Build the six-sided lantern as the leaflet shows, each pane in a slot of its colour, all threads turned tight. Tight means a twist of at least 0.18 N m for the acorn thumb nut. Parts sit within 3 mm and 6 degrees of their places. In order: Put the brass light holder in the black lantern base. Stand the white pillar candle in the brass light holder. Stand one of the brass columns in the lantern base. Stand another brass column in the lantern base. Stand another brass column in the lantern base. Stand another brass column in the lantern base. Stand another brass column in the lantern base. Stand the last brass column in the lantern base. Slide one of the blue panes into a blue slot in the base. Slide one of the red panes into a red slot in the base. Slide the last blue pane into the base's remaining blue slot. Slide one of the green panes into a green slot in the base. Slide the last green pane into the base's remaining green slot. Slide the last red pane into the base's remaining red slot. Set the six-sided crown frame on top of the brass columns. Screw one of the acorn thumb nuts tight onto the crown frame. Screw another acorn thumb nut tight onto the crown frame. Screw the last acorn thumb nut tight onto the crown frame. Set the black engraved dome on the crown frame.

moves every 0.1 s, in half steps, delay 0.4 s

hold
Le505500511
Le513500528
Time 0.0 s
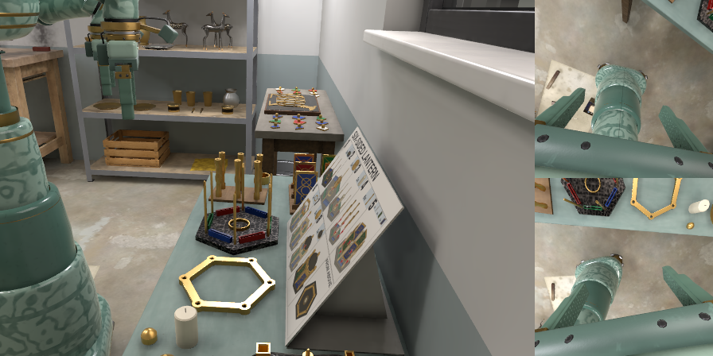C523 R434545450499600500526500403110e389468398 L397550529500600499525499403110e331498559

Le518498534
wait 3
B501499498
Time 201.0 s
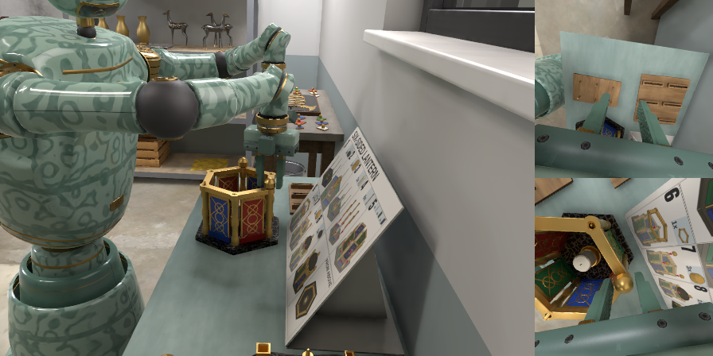C523 R504590466499600500598501480033e463532406 L505572548500600500599500485042e464542603

R499498498500384500500
R500498500500386500500
R498500501500386500500
R498500501500386500500
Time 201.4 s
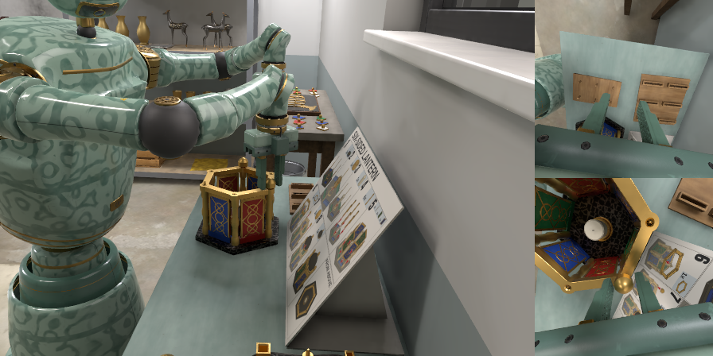C523 R504590466499600500578501563033e464540406 L505572548500600500599500485042e464542603

R498500501502384499500
R499500498502386499500e497540512
R499500498500392500500
R500498500500434500500
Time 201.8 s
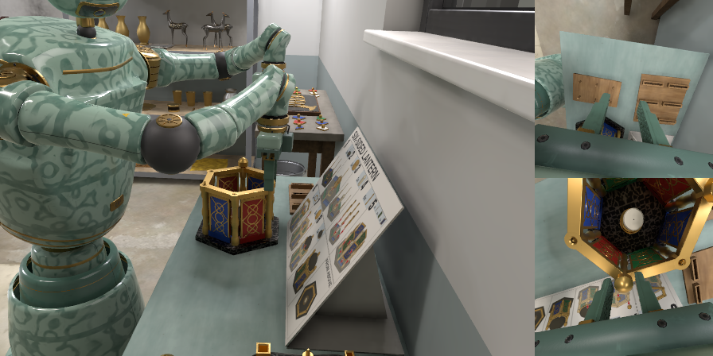C523 R504590466499600500502500600033e463547408 L505572548500600500599500485042e464542603

R498498501
hold
R500500500500500500500
hold
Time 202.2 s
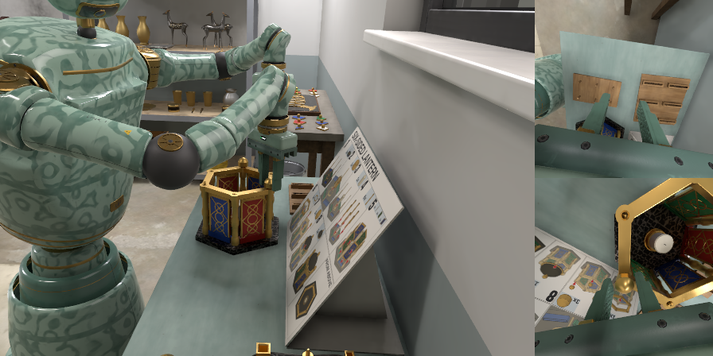C523 R504590466499600500430499571033e462555410 L505572547500600500599500485042e464542603

R498498501
hold
hold
R499500498499500498467
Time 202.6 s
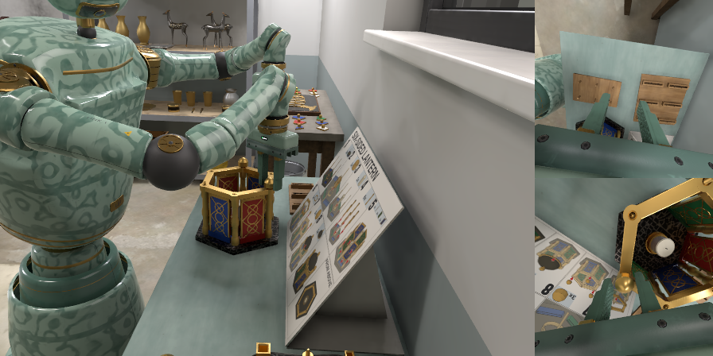C523 R504590466499600500427499568033e462556411 L505572548500600500599500485042e464542603

hold
R498498501500500500500
hold
R499498498500526500500
R497498500500568500500
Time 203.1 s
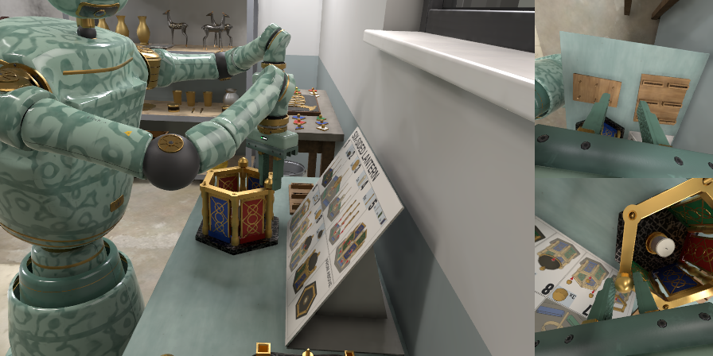C523 R504590466499600500427500568025e462556411 L505572548500600500599500485042e464542603

R497498500500598500500
R497498500500610500500e503470488
R496498501500612500500
R496498501500612500500
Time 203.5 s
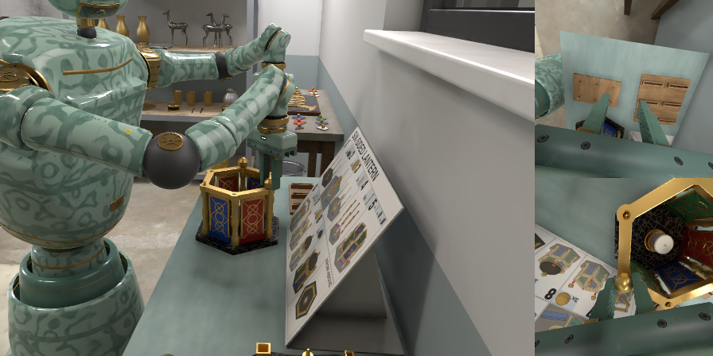C523 R504590466499600500437500578025e462555410 L505572548500600500599500485042e464542603

R496498501500610500500
R496498501501608502500
R496498501501610502500
R496498501500612500500
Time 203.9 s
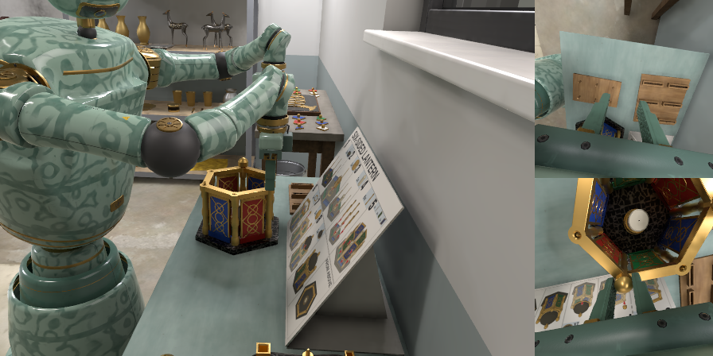C523 R504590466500600500514500599025e463549408 L505572547500600500599500485042e464542603

R496498501500610500500
R497498502501610502500
R497498502501612502500
R497498502500610500500
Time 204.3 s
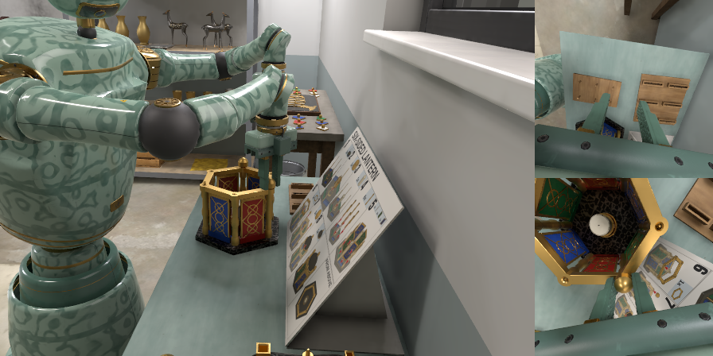C523 R504590466500600500582500557025e464541406 L505572547500600500599500485042e464542603

R497498502498608501500
R497498502500608503500
R497498502500610500500
R497498502500610500500
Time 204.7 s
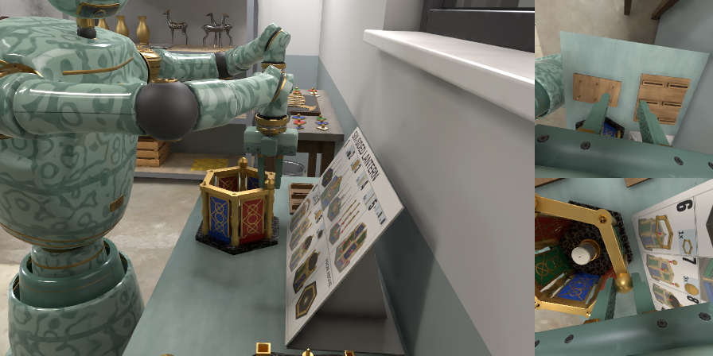C523 R504590466500600500597500477025e463533406 L505572547500600500599500485042e464542603

R497498502500608500500
R497498502500608500500
R497498502500610500500
R497498502500610500500
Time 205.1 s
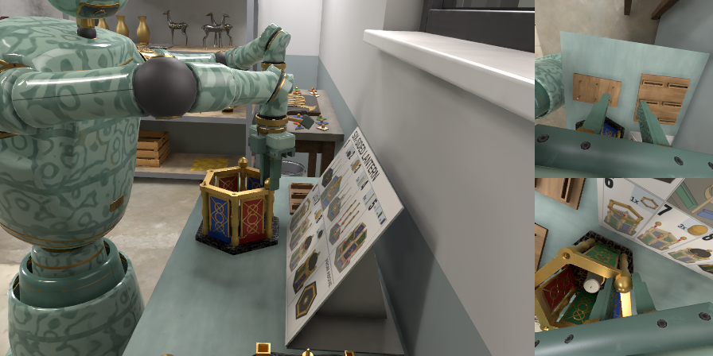C523 R504590466500600500550500413025e463525407 L505572547500600500599500485042e464542603

R498498501500612500500
R498498501500612500500
R500498500500584500500
R499498498500542500500
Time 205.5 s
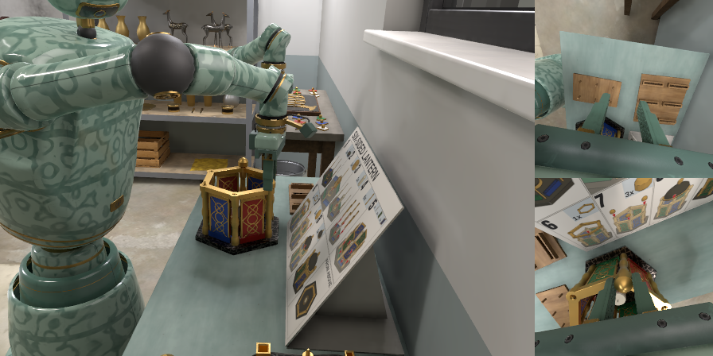C523 R503590466499600500471500404025e462518410 L505572547500600500599500485042e464542603

hold
hold
R499498498500500500522
hold
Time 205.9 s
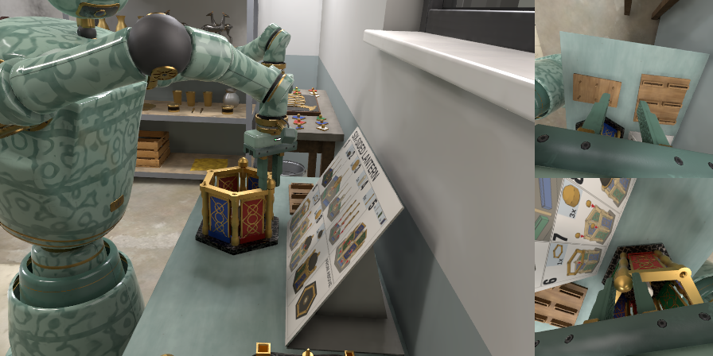C523 R503590466499600500417500444025e460511413 L505572548500600500599500485042e464542603

hold
hold
R500494500
R499468498
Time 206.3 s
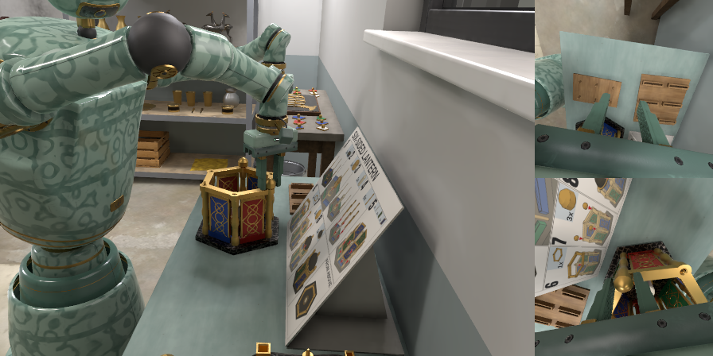C523 R503590466499600500416500446044e460510413 L505572548500600500599500485042e464542603

R498440497500496500500
R493420483500486500500
R487414462500476500500
R480432435501464502500
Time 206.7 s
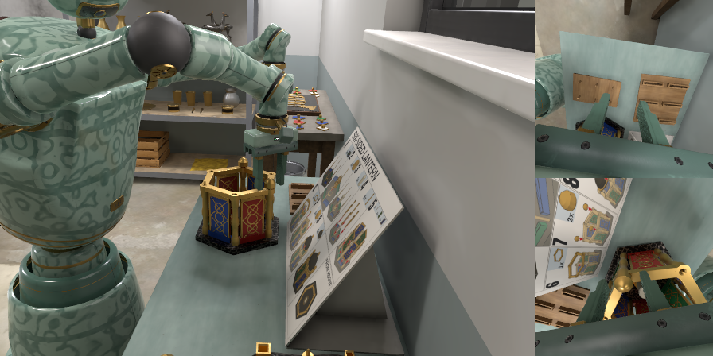C523 R503589466499600500416500446047e460510413 L505572548500600500599500485042e464542603

R475458414500454503500
R472488404500450503500
R471510400501450502500
R470522398501450502500
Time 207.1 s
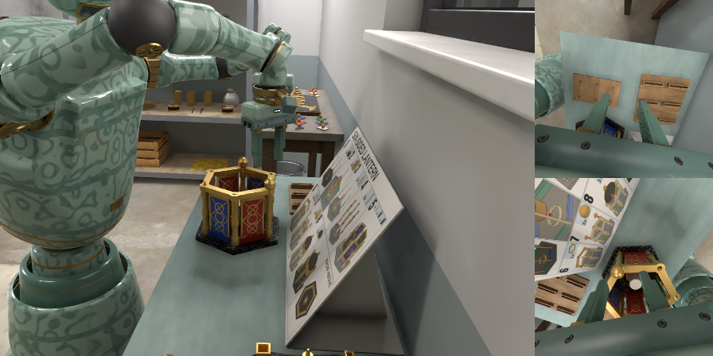C523 R502572460499600501424500435047e456503408 L505572548500600500599500485042e464542603

R470526398500452503500
R468528399498450504500
R470526401500450503500
R471524400500450503500
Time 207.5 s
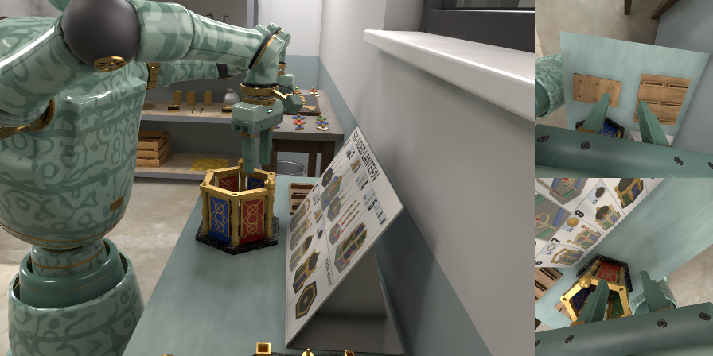C523 R496571440498600501452500412047e449504389 L505572548500600500599500485042e464542603

R470526398498450504500
R471526400498452504500
R472524401498452504500
R470524401497452502500
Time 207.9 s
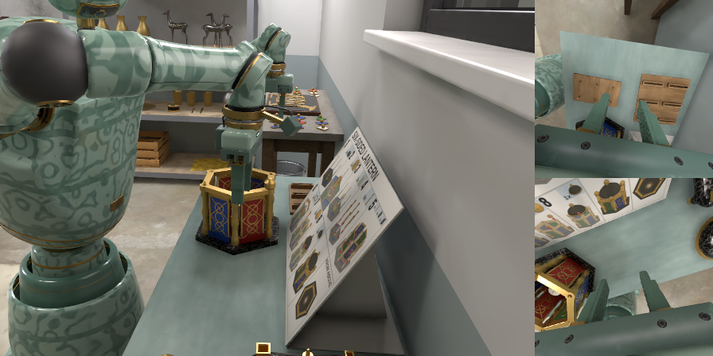C523 R489576418496600501488500401047e439513371 L505572548500600500599500485042e464542603

R470524401498452501500
R471524400498450501500
R471524400497450502500
R470524401497452502500
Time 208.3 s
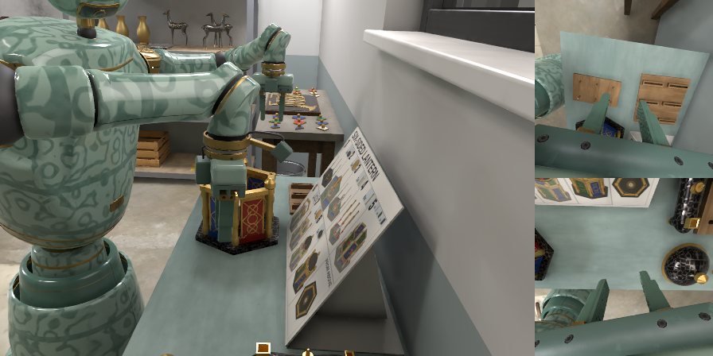C523 R483582396494600499525500403047e427522359 L505572548500600500599500485042e464542603

R471524400497452502500
R472524401497450502500
R472524401497450502500
R472524401497450502500
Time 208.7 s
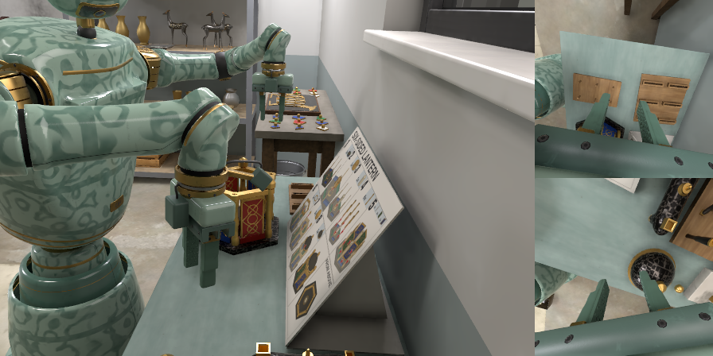C523 R477587374494600496559500419047e414530351 L505572547500600500599500485042e464542603

R471524400496450501500
R471526400497450500500
R475530404497452500500
R477548415497454500500
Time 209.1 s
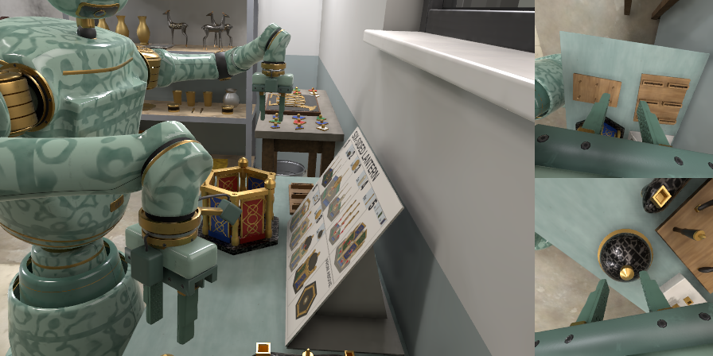C523 R471593352495600493584501446047e403535348 L505572547500600500599500485042e464542603

R483566433497460500500e494510499
R490570460497470500500
R498562484497482500500
R500538497497492500500
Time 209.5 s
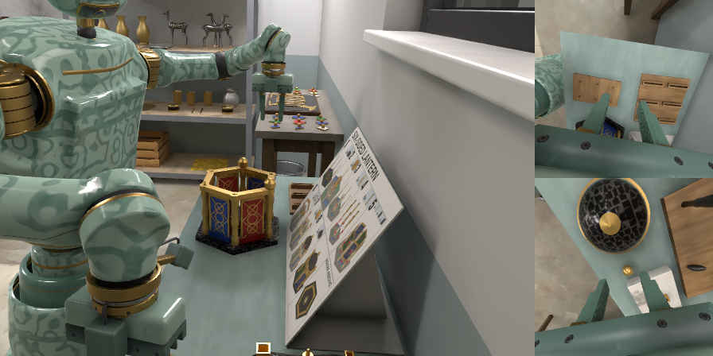C523 R465600331497599490598500479047e395538347 L505572547500600500599500485042e464542603

R501512502
hold
hold
R503524500502500499500
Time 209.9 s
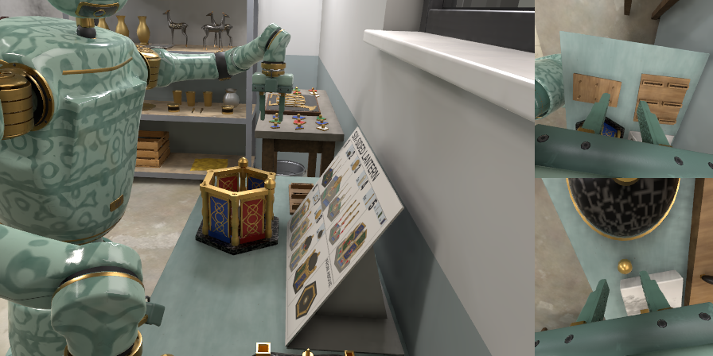C523 R463614323499599488600501498047e395541347 L505572547500600500599500485042e464542603

R503548500
R503552500
R500538500
R498520501
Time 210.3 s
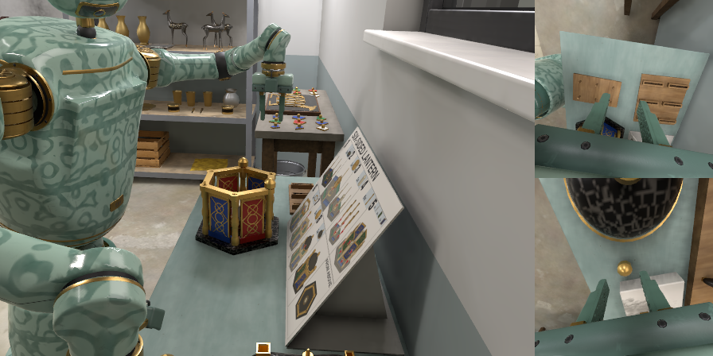C523 R463615323500599488600500499047e395541347 L505572547500600500599500485042e464542603

hold
hold
R500498500
R500498500499500498475
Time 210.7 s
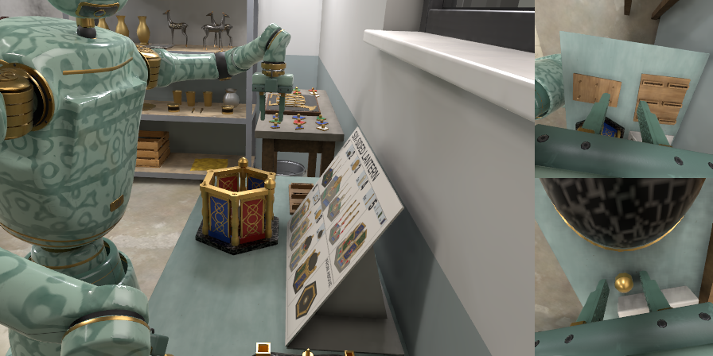C523 R464625323500599489600500499047e398544347 L505572547500600500599500485042e464542603

hold
R498500501500500500500
R499500498500500500494
R500494500500498500500
R498468501500494500500
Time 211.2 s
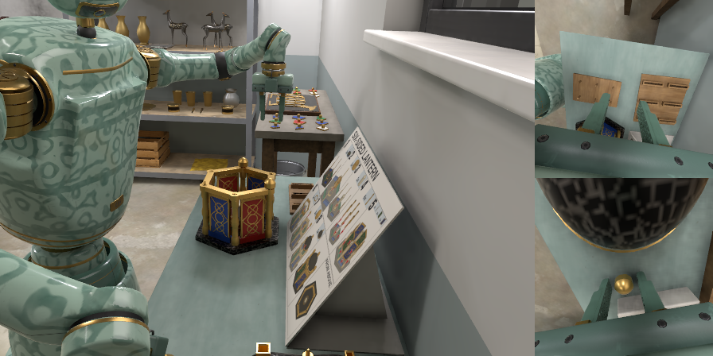C523 R464625324500599488600499499025e398545347 L505572547500600500599500485042e464542603

R499436506500484500500
R499410523500468500500
R501404542500454500500
R502410560501444502500
R503422575501438502500
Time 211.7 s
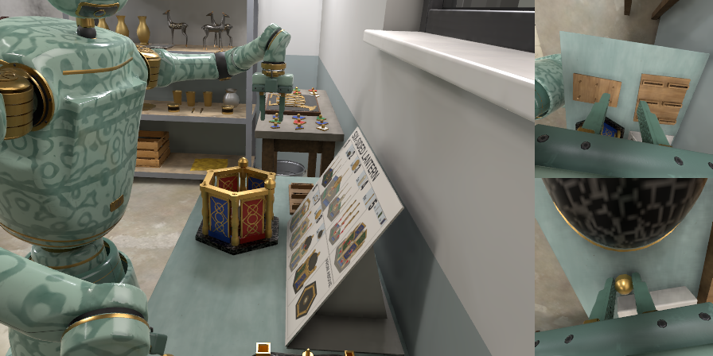C523 R464623324501599488600500501025e397544347 L505572547500600500599500485042e464542603

R503444592500438500500
R502460605500438500500
R503470609501436502500
R504474611501436502500
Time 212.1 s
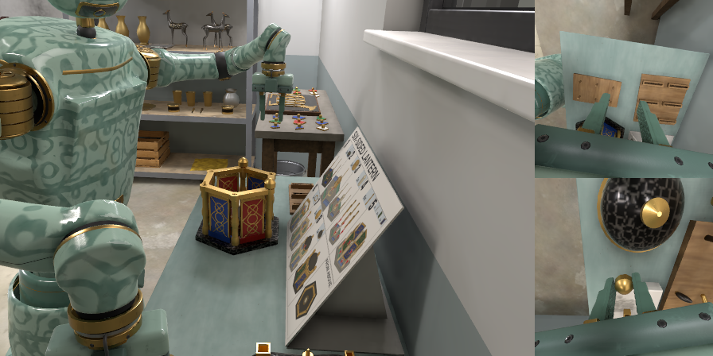C523 R464603332505599489595499532025e390539346 L505572547500600500599500485042e464542603

R504474614501436502500e522488499
R502474615501436502500
R503474612501438502500
R501474610503438500500
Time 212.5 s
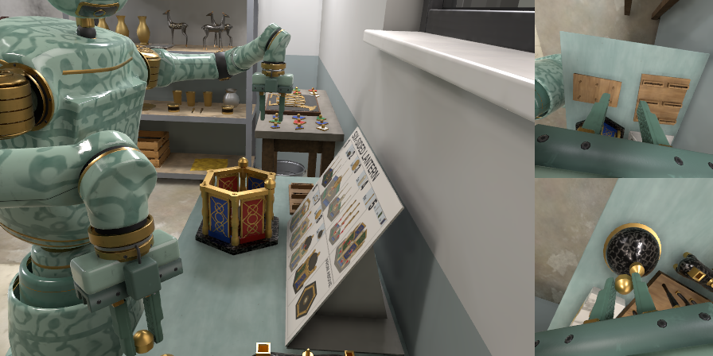C523 R465593353509599491570500572025e388538346 L505572548500600500599500485042e464542603

R503474612502436499500
R501474613500436500500
R501474613501436502500
R503474612501436502500
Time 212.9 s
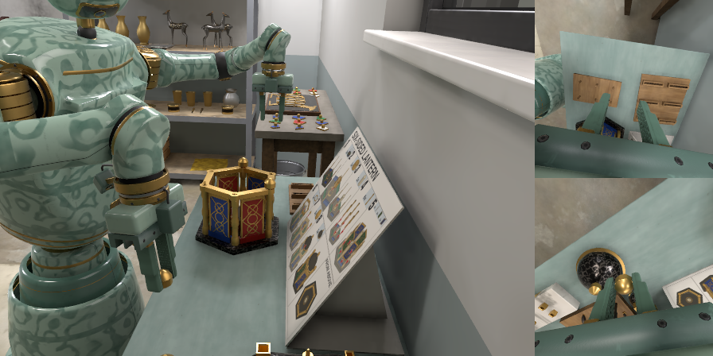C523 R466588377511599496529500596025e395536347 L505572548500600500599500485042e464542603

R501474613501436502500
R499472614502436499500e586476539
R499474614502436499500e587476548
R500474612501438502500e591484557
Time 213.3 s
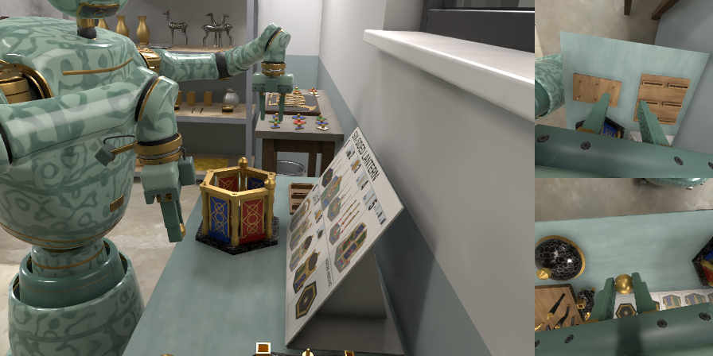C523 R466582401512599502482500598025e408534349 L505572548500600500599500485042e464542603

R500474612501438502500e590488566
R500474612503436500500
R500480612503436500500
R499494610502438499500
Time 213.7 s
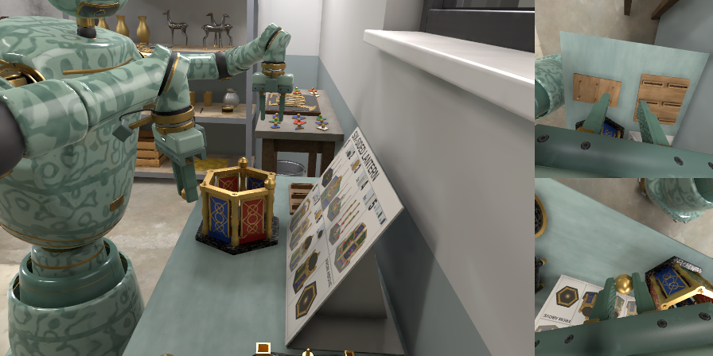C523 R466576425510599507439501579025e427529358 L505572547500600500599500485042e464542603

R500524602500442500500
R499552587500446500500
R498568558503460500500
R500566530503478500500
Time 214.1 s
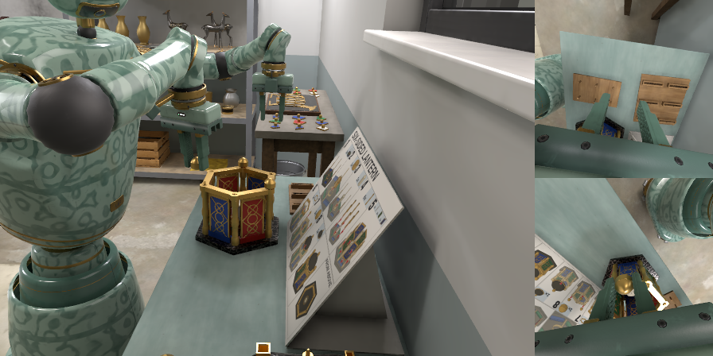C523 R467571449504599511409499542025e446527373 L505572548500600500599500485042e464542603

R500542510502490499500
R500512503
hold
hold
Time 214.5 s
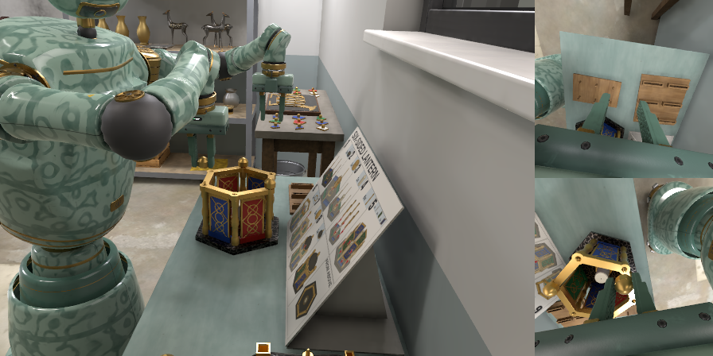C523 R467580467500599511400499505025e457537389 L505572548500600500599500485042e464542603

R499504498500500503500
R499508498
R500512500
R498512501
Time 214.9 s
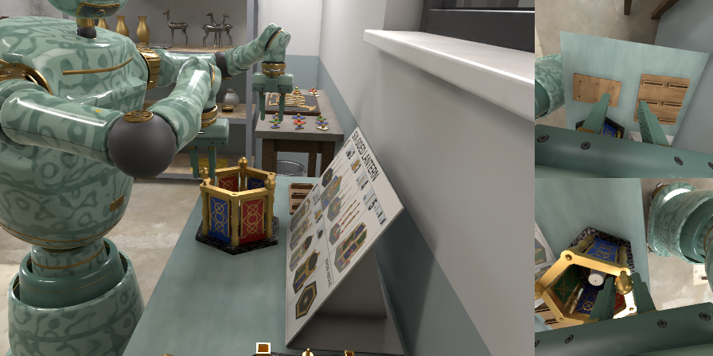C523 R467586468500599512400500500025e458542390 L505572548500600500599500485042e464542603

R497512500
R497510500
hold
hold
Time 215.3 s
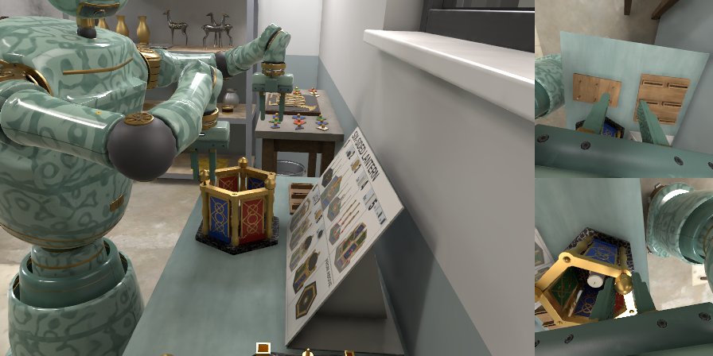C523 R467588468498599512400498500025e458543390 L505572548500600500599500485042e464542603

R498502501500548500500
R498502501500596500500
R498500501500614500500
R498500501498616501500
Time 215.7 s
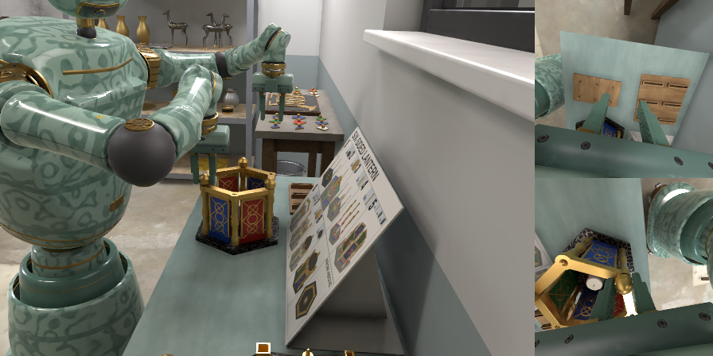C523 R467589468499599512400499500025e457545390 L505572548500600500599500485042e464542603

R498500501498616501500
R498500501500614500500
R498500501500614500500
R498500501500614500500
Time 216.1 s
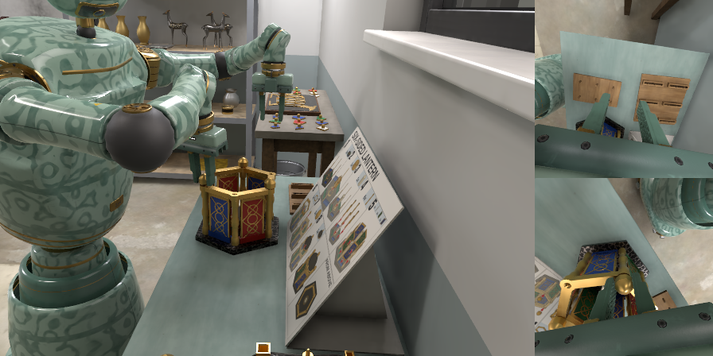C523 R467590468505599511416499554025e458538390 L505572547500600500599500485042e464542603

R498500501500616500500
R498500501500614500500
R498500501500614500500
R498500501500614500500
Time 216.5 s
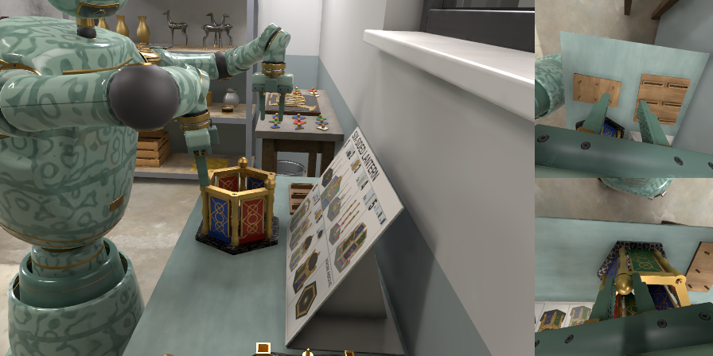C523 R467590468511599502486500599025e459524395 L505572547500600500599500485042e464542603

R498502501500614500500
R496502501500614500500
R496502501500614500500
R496502501500614500500
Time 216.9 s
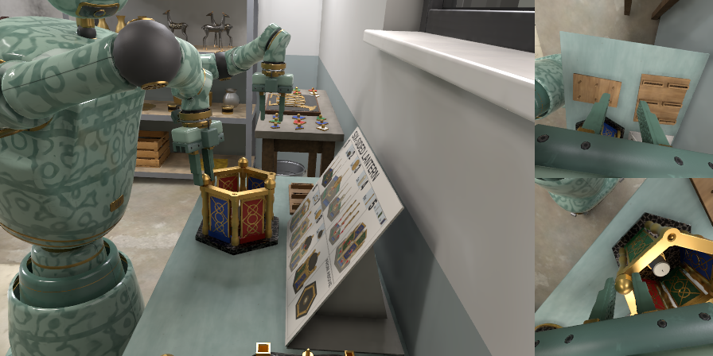C523 R467590468509599492567500574025e458511404 L505572548500600500599500485042e464542603

R496502501500614500500
R496502501500616500500
R496502501500614500500
R496502501500614500500e493490498
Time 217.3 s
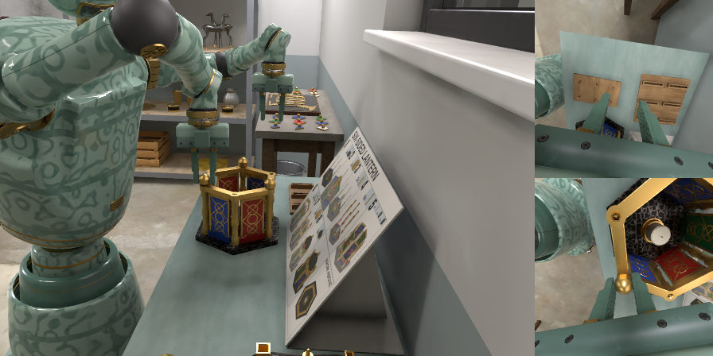C523 R467590468500599488600500497025e456502411 L505572548500600500599500485042e464542603

R496502501500614500500e502510476
R496502501500614500500e502512469
R494502502500616500500e498506474
R494502502500614500500e495500479
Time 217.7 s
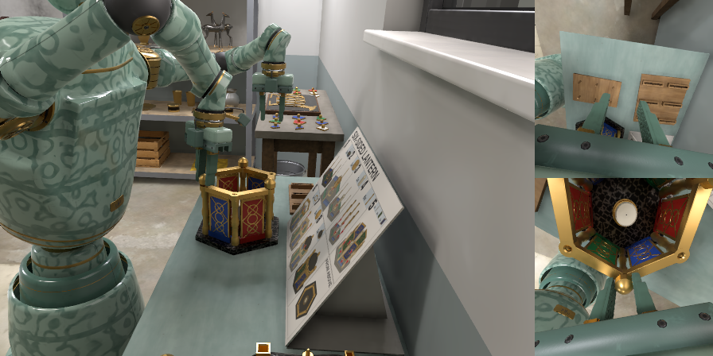C523 R467590468491599492562500422025e453495415 L505572548500600500599500485042e464542603

R494502502501614502500e491494481
R494502502501606502500
R494502502501566502500
R494502502500524500500
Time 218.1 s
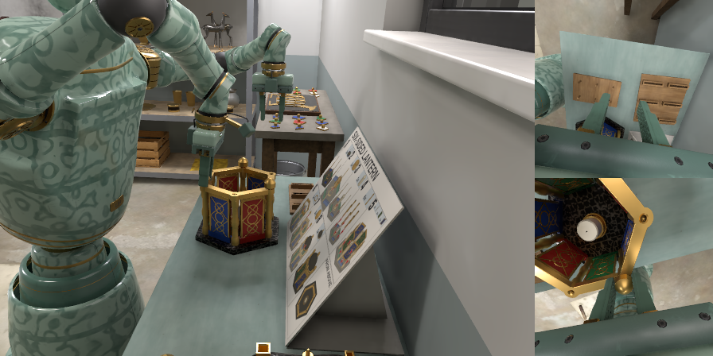C523 R467590468488599501480499402025e452496410 L505572547500600500599500485042e464542603

hold
hold
R494502502501496502510
R494502502501496502508
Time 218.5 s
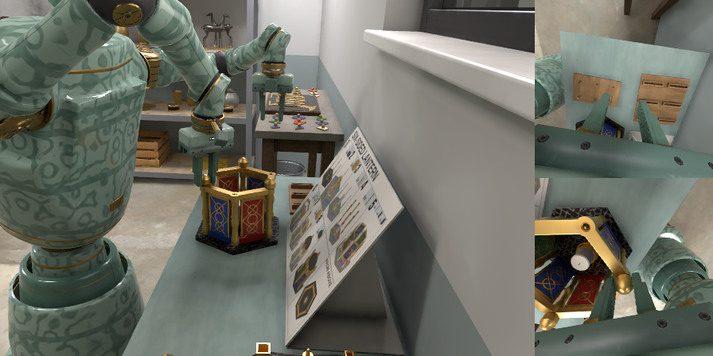C523 R467590468492599509421499439025e450492409 L505572548500600500599500485042e464542603

hold
R498498501
R500498500500492500500
R500498500499454498500
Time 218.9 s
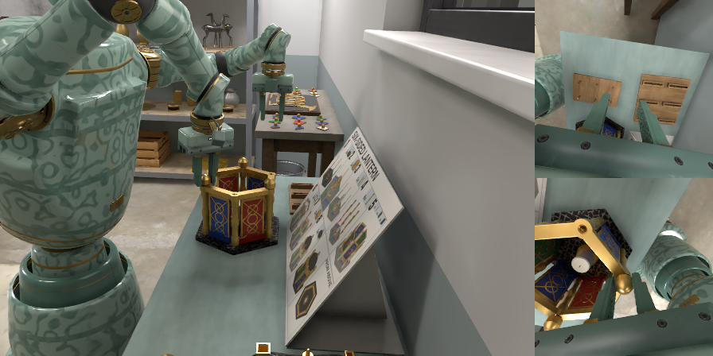C523 R467590468492599509419499441027e449492409 L505572548500600500599500485042e464542603

R500500500499414498500
R500500500499398498500
R500500500499392498500
R498498501500392497500
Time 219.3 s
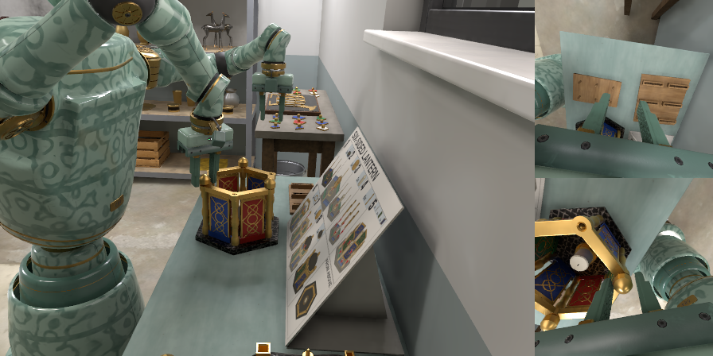C523 R467590468491599509421499438033e450492408 L505572548500600500599500485042e464542603

R498498501500394497500
R499500498500394497500
R499500498503394498500
R500500500503392498500
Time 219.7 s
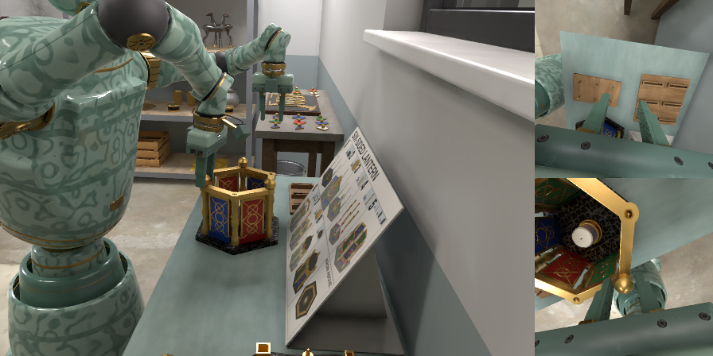C523 R467590468489599501482499402033e454501406 L505572548500600500599500485042e464542603

R500500500502394499500
R498498501502394499500
R498498501503394498500
R499500498504394499500
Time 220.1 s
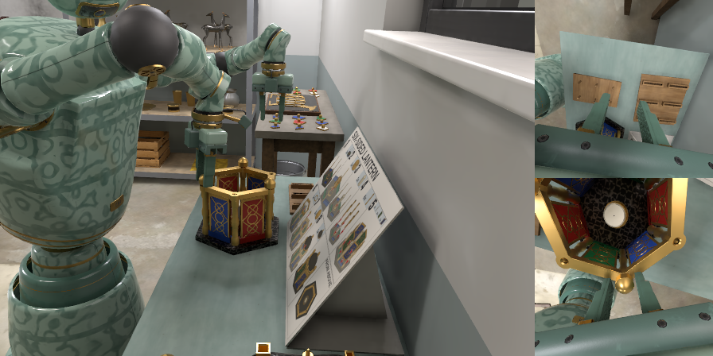C523 R467590468493600495559500419033e458509404 L505572548500600500599500485042e464542603

R499500498503392500500e505552484
R500498500503392500500
R498500501501394502500
R498500501501394502500
